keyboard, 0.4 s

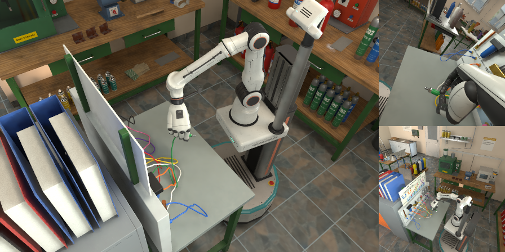R -9 1230 962, 1 100 8, 12 8 -99, 0, tips 22 56 154, 26 74 157, 9 64 89, -14 61 80, -31 59 72. Base. Camera 1409, 1 77 64, 100 -1 0

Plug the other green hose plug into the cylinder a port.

> a12 r17 s4 k4 e15 j2
